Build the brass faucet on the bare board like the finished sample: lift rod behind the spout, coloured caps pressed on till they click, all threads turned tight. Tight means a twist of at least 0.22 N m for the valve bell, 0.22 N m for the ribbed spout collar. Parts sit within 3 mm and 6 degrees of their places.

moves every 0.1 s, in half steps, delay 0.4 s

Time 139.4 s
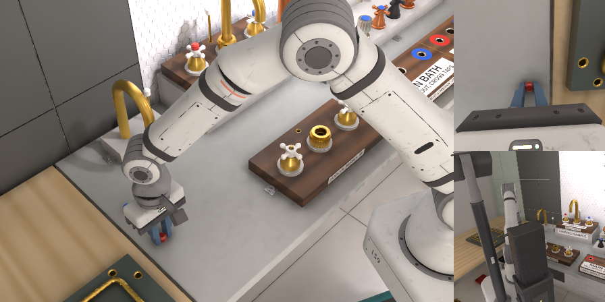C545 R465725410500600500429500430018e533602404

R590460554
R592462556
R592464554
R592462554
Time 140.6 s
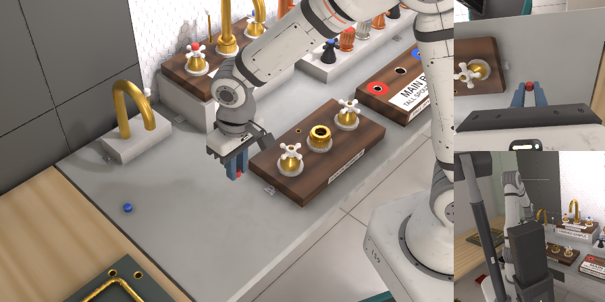C545 R506702435500600500429500430018e570580410

R563502537500500498500
R532524521
R509524509
hold
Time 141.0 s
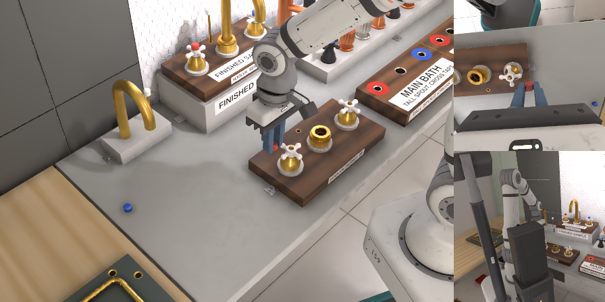C545 R524694447499600500429499430018e585576408

hold
hold
hold
hold
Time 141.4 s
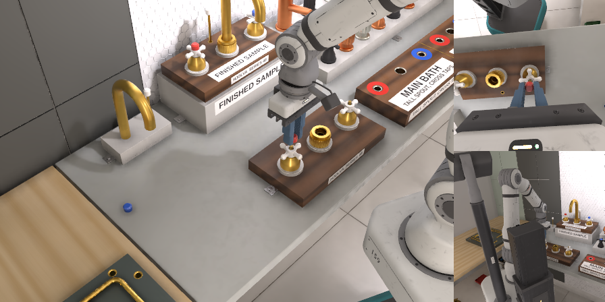C545 R533697452500600500429500430018e588576409

R498510498
R496522498
R496528498
R500526500
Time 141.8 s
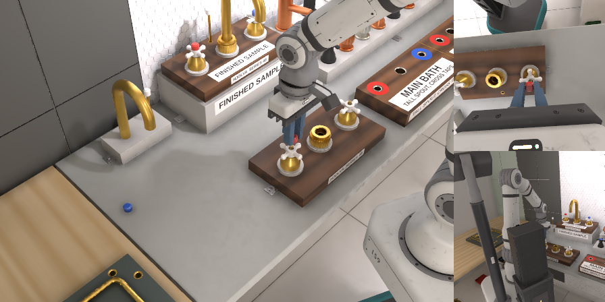C545 R533697452500600500429500430018e588576409

R500524500
R500520500
R500518500
hold
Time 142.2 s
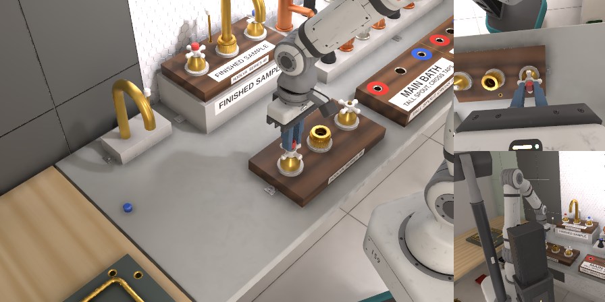C545 R533701452500600500429500430018e585577411

hold
R500504500
R500496500
R500494500
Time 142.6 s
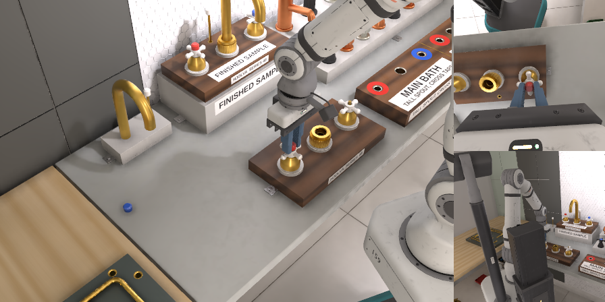C545 R533703452500600500429500430018e584577412

hold
hold
R500494500500500500513
hold
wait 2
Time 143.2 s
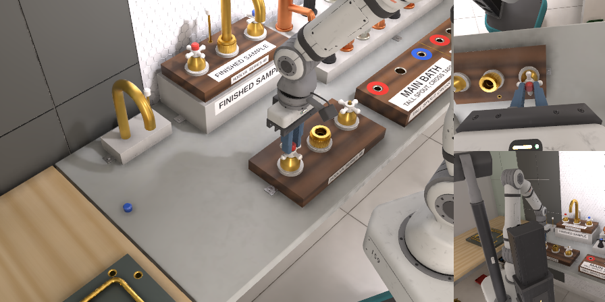C545 R533703452500600500429500430018e584577412

hold
hold
R494478498
R482460494500500500504
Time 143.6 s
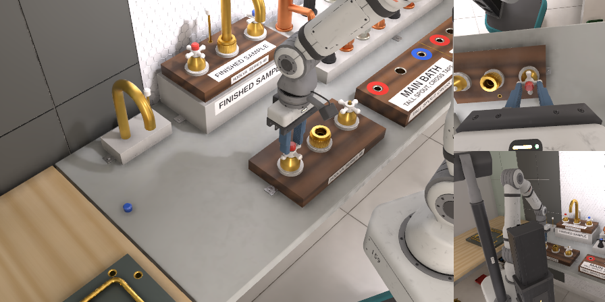C545 R533702452500600500429500430031e584577412

R451470488
R417496481
R396512475
R396514473
R398514473
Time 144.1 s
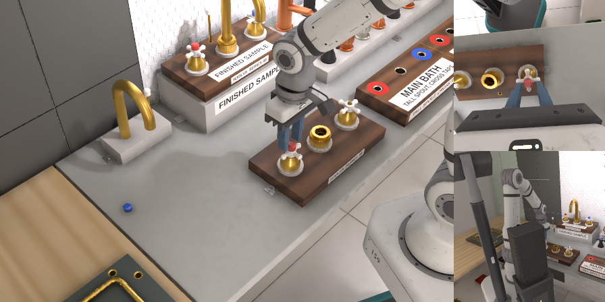C545 R531698452500600500429500430031e586576410

R396514475
R394514475
R396514475
R396514475
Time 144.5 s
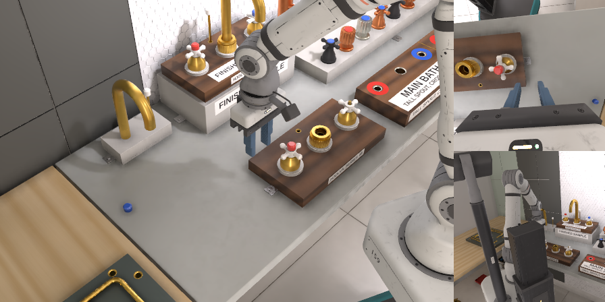C545 R512698447500600500429500430035e575579413

R396514473
R396514473
R396514475
R396514475
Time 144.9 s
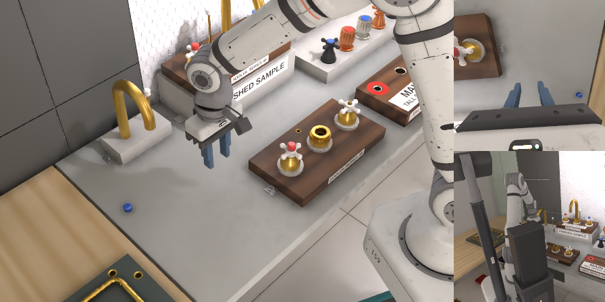C545 R491701441500600500429500430035e559585415

R396516475
R398520475
R406526476
R435536484
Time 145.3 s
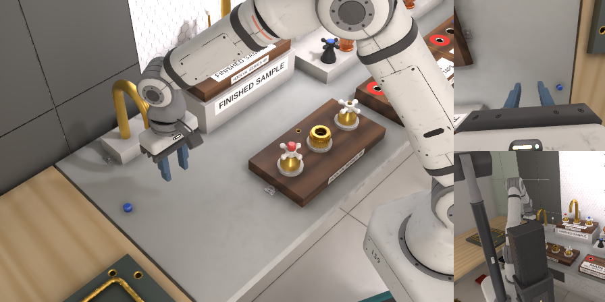C545 R469704435500600500429500430035e544594414

R469540491
R494526499
R500508500
hold
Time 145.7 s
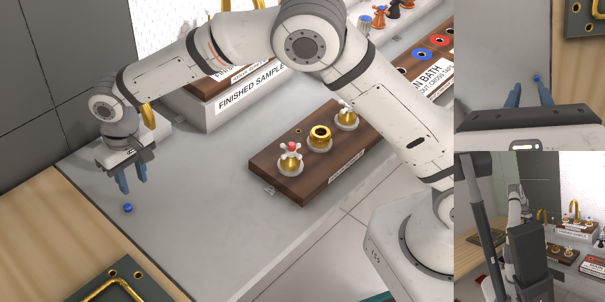C545 R448708430500600500429500430035e530607413

hold
R502522502
R506542502
R506554502
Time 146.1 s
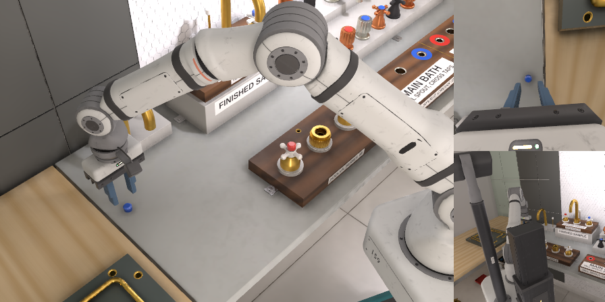C545 R444714429500600500429500430035e525611413

R502546500
R500528500
hold
hold
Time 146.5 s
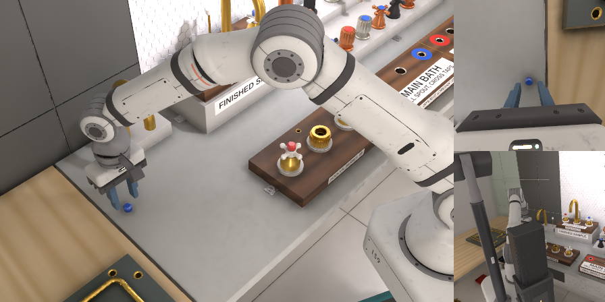C545 R445719429500600500429500430035e524613413

R502498500500498500465
hold
R500500500
hold
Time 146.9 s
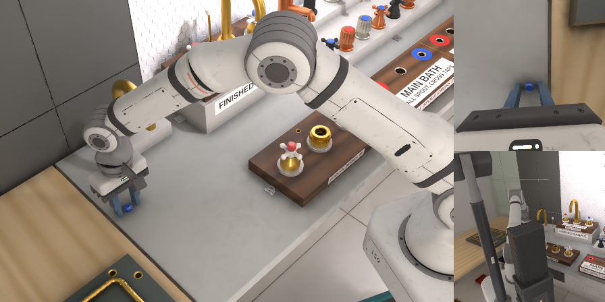C545 R445724429500600500429500430035e522616414

hold
hold
R500494500
R500472500
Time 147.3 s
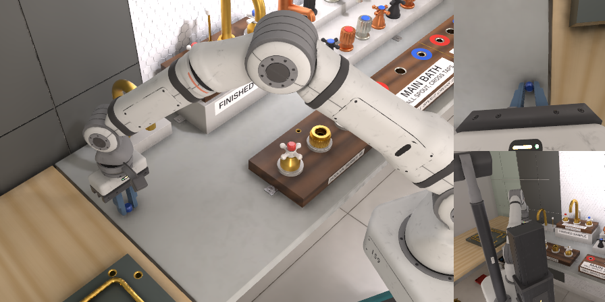C545 R445724429500600500429500429018e522616414

R508446503
R537438517
R570446532
R595464544
R602476547
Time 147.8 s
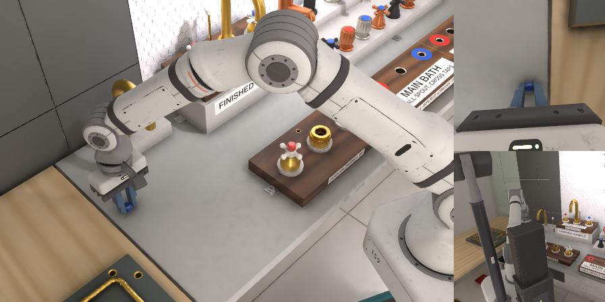C545 R445722429500600500429500429018e523615414

R606486549
R606486549
R608486547
R606484547
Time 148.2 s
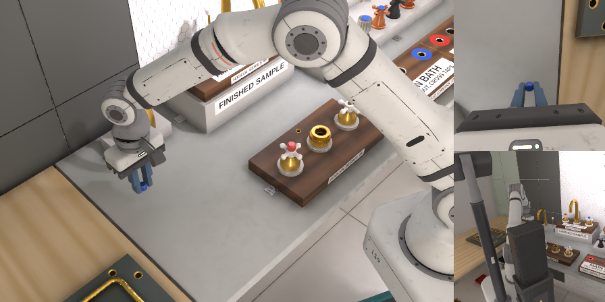C545 R457712435499600500429499429018e534603416

R606484549
R604486549
R604486549
R606486549
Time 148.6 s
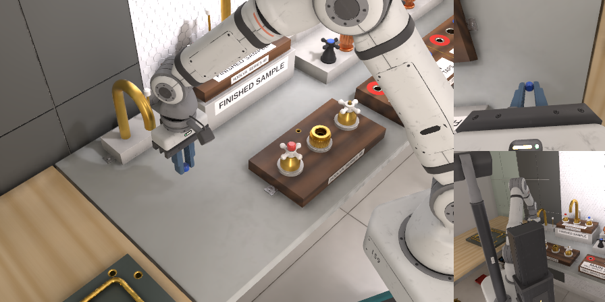C545 R479709445499600500429499429018e548593419

R606486549
R604486549
R604486549
R604486549
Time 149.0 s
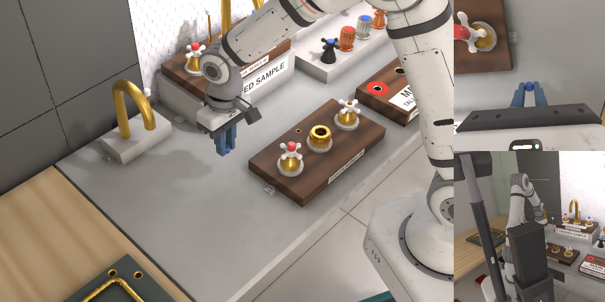C545 R500706456499600500429499429018e562586421

R604484549
R604484549
R606486549
R606486549
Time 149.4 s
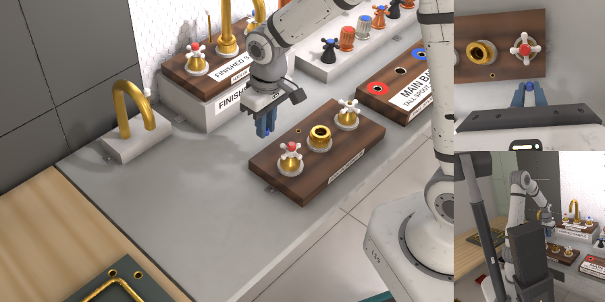C545 R522703466499600500429499429018e575581422

R604486549
R600486549
R583488541
R562492531
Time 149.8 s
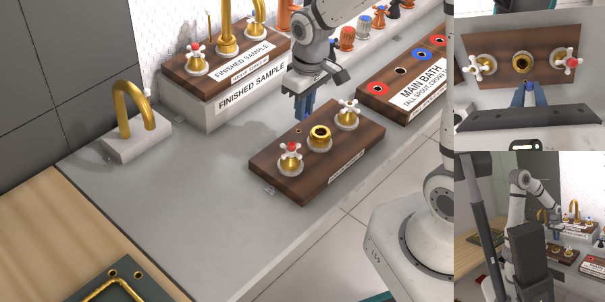C545 R544700476499600500429500429018e585578421

R533496517
R511498507
hold
hold
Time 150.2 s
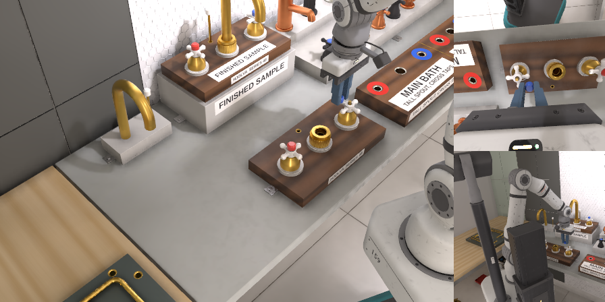C545 R564697486500600500429500429018e592577421

hold
hold
R502510500
R504520498
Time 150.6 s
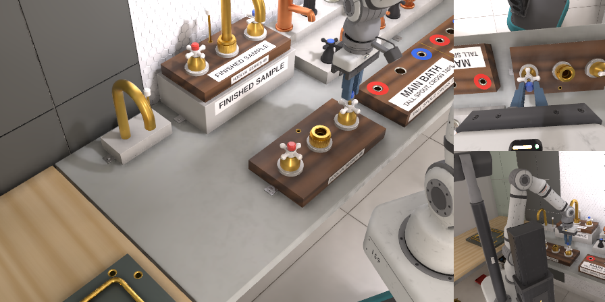C545 R569697488500600500429500429018e593577421

R504526498
R502526498
R500524500
R500524500
hold
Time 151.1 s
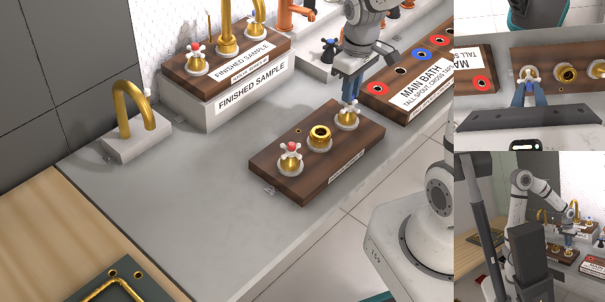C545 R569699488500600500429500429018e593578423

R500516500
hold
hold
R500504500
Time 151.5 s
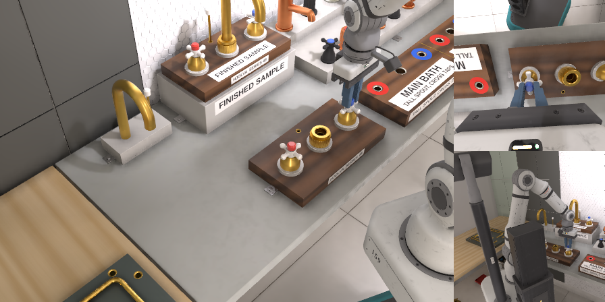C545 R569703488500600501429501429018e592578425

R500496500
R500494500
hold
hold
R500494500500502500513
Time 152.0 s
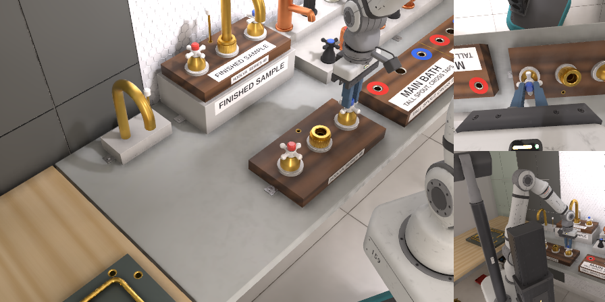C545 R569703488500600500429500429018e592579425

hold
hold
hold
hold
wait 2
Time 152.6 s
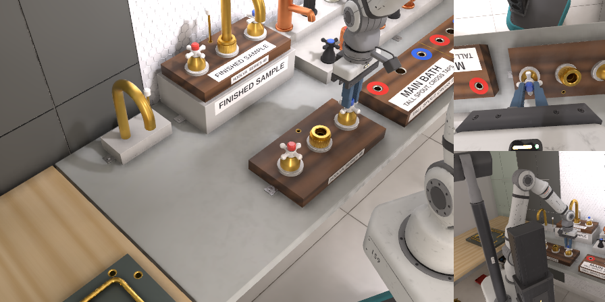C545 R569702488500600501429501430022e592579425

hold
R492476499
R480456500
R446456501500506500500
R411476503498510500500
R391486505498512500500
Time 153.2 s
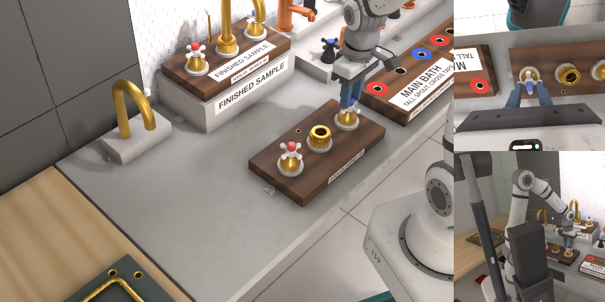C545 R569702488500600500429500430031e592578425

R389488505500512500500
R389488505500512500500
R387490504500512502500
R387490503500512502500
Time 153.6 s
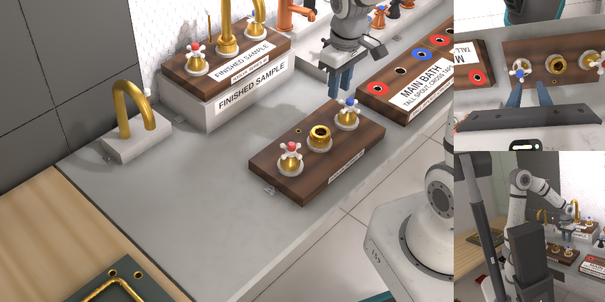C545 R559694488500600500426500432031e590578422

R389488503500512502500
R389488505500512500500
R389490505500512500500
R389490503500512502500
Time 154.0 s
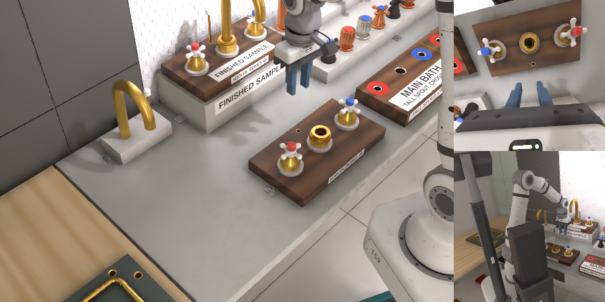C545 R536692489501600500421500439031e581581427

R389488503500512502500
R389488505502512502500
R387488504502512500500
R387488503500512500500
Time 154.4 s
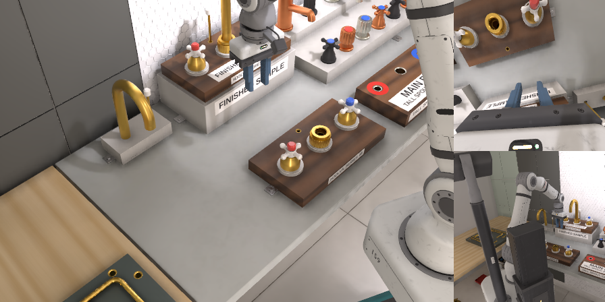C545 R513690489501600500416501446031e569586431

R389490503500512502500
R389490505500512502500
R389490505500512502500
R387496504500512500500
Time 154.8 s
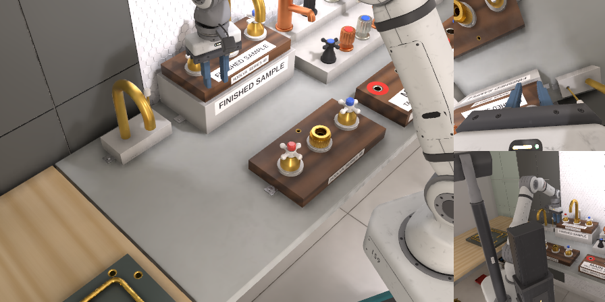C545 R490687489501600500411501454031e557593435

R395502503500512500500
R428518502500508502500
R464532501502504502500
R490524501502502502500
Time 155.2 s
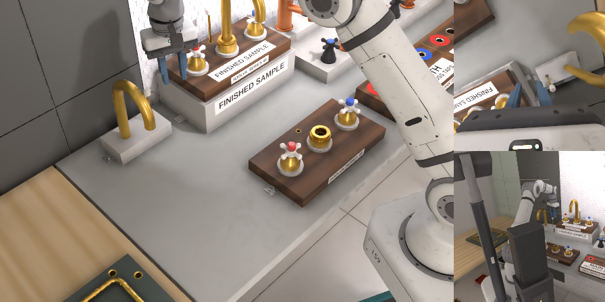C545 R467685490500600500408500462031e542605439

hold
R500500502
hold
R502502502
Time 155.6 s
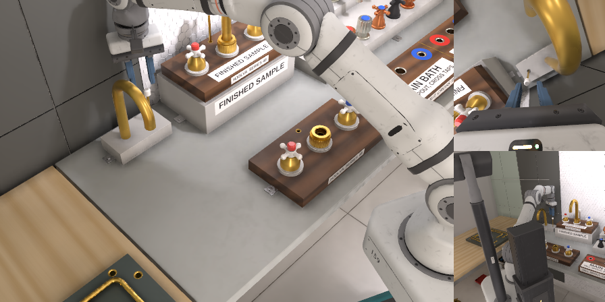C545 R451688490501600500405500467031e530620442

R508514505
R513526509
R511534507
R504534502
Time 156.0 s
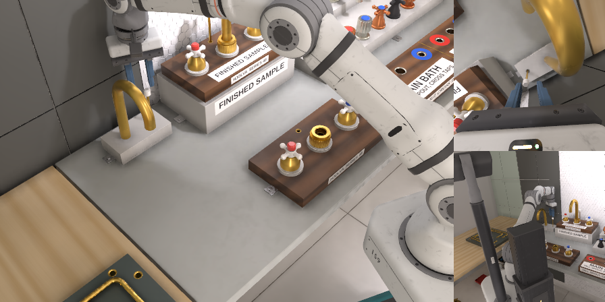C545 R451689490500600500405500468031e530620442

R500522498
R500508500
hold
R500500500500500500469
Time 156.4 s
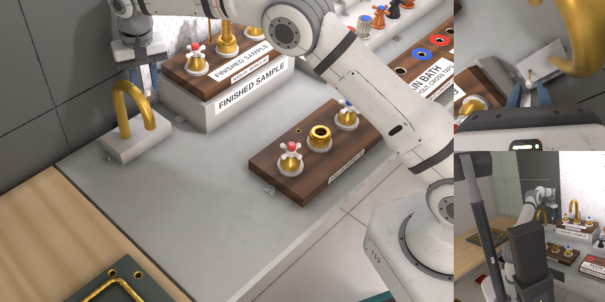C545 R453694491500600500405500468031e531620442

hold
hold
hold
hold
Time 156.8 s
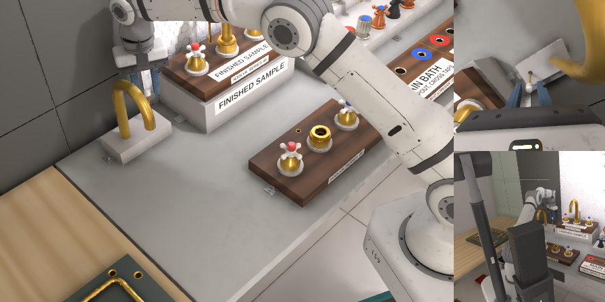C545 R453697491500600500405500468031e530620443

hold
R500494500
R500476500
R504454500
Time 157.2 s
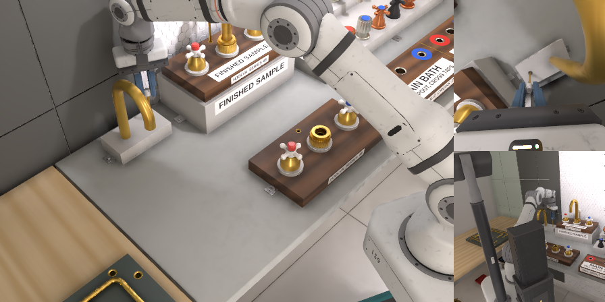C545 R453697491500600500405500468014e530620443

R516438495
R533440489
R564460475
R589488463500500498500
R606500459
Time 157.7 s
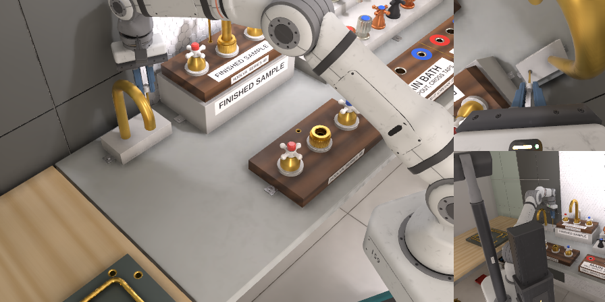C545 R453693491500600500405500468014e531619442

R606502459
R606504463500500498500
R607504465
R609502473
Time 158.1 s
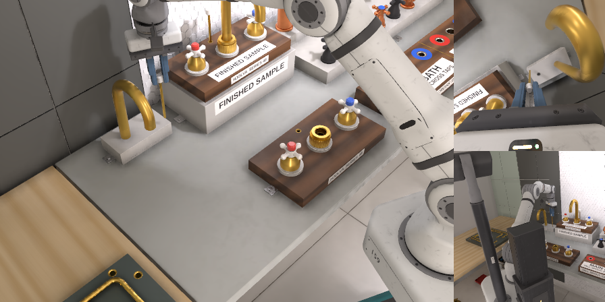C545 R465685487500600501405500468014e541605437

R612502483500500498500
R611504493
R610504501
R612502507500500498500
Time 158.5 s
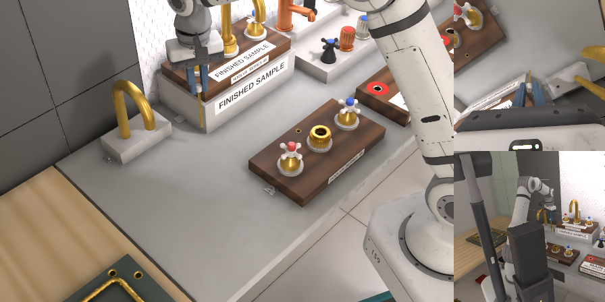C545 R486686479500600501405501468014e557591429

R611502511502500496500
R609502513
R605504513
R587502511
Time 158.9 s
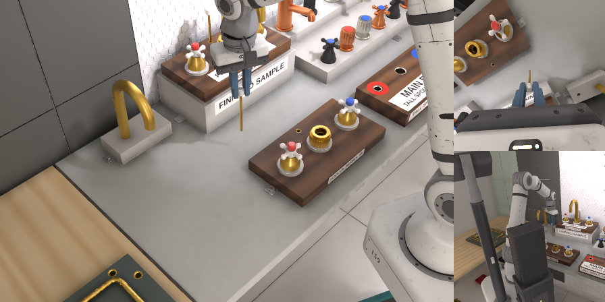C545 R509686477501600501405501468014e571583424

R564502507
R532500505
hold
hold
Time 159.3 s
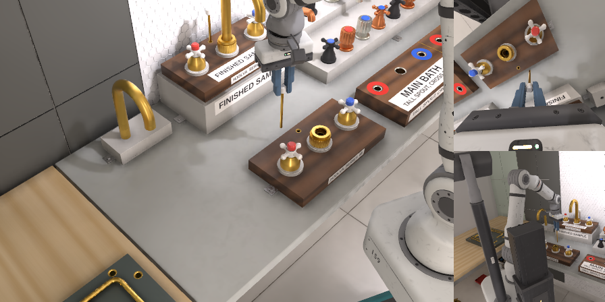C545 R532687480502600502405503468014e583579420

hold
R498512498502500502500
R498526496502500504500
R498536496
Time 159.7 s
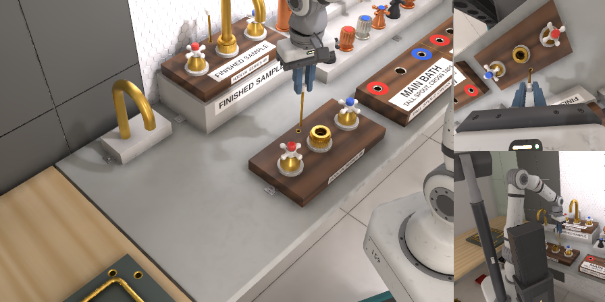C545 R541687481502600502405503468014e587578418

R498536498500502502500
R500534500
R500530500
R500518500
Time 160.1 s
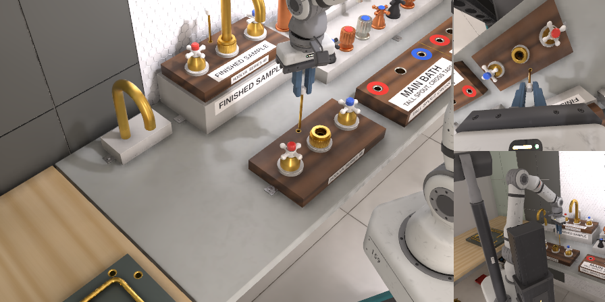C545 R540690481501600503405502468014e586578419

hold
hold
R500502500500500500517
hold
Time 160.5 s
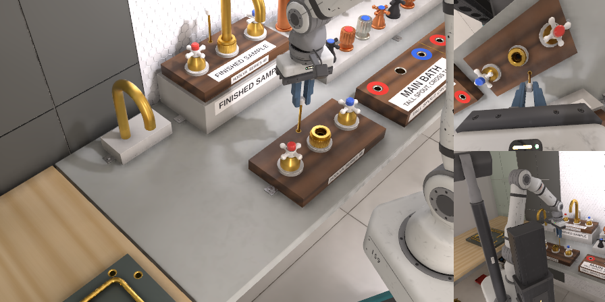C545 R540697481500600503405501468014e584579422

hold
hold
hold
hold
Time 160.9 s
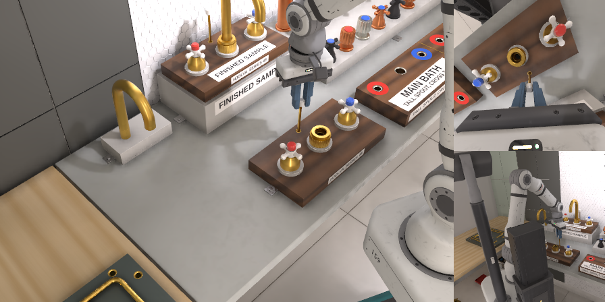C545 R540698481500600503405501468016e583579422

hold
hold
hold
hold
